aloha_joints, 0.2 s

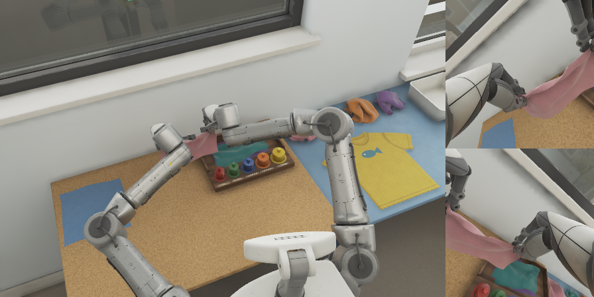R joints 122 43 -117 93 74 -46 87, 789 -66 250, 17 0 -98, 98 1 17, 0, tips 17 44 133, 26 53 135, 3 49 134, -11 49 131. L joints 82 44 -58 94 49 -83 65, 787 111 231, 17 0 -98, -98 0 -17, 0, tips 17 -40 135, 25 -53 135, 9 -54 137, -12 -51 132. Torso joints 562. Base. Camera -277 290 1338, 64 -24 -73, -37 -93 -2
[1.432, 0.763, -1.019, 1.649, 0.849, -1.443, 1.137, 0.00, 0.017, -0.040, 0.135, 0.025, -0.053, 0.135, 0.009, -0.054, 0.137, -0.012, -0.051, 0.132, 2.138, 0.753, -2.048, 1.628, 1.298, -0.806, 1.511, 0.00, 0.017, 0.044, 0.133, 0.026, 0.053, 0.135, 0.003, 0.049, 0.134, -0.011, 0.049, 0.131, 0.562, 0.000, 0.000, 0.000]

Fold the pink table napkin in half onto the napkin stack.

[1.432, 0.762, -1.019, 1.649, 0.849, -1.443, 1.137, 0.01, 0.022, -0.077, 0.117, 0.019, -0.033, 0.125, 0.006, -0.041, 0.129, -0.012, -0.052, 0.132, 2.138, 0.753, -2.048, 1.628, 1.297, -0.805, 1.512, 0.00, 0.021, 0.075, 0.118, 0.019, 0.032, 0.125, 0.005, 0.042, 0.130, -0.011, 0.052, 0.131, 0.562, 0.008, -0.060, 0.000]
